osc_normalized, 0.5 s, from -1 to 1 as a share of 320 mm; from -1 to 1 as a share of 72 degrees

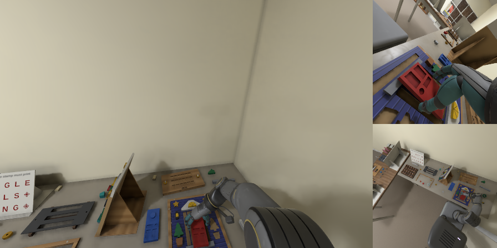R 337 41 40, 0 0 -100, 5 100 0, 66, tips 13 0 104, 20 79 105, 5 79 105. Base. Camera 31 143 643, 91 -15 -39, -17 -99 0

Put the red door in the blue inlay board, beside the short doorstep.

[-0.001, -0.002, -0.010, 0.000, 0.000, 0.000, 0.04, 0.003, 0.064, -0.005, -0.001, -0.033, 0.000, 0.000, -0.035, -0.003, 0.000, 0.000, 0.000]
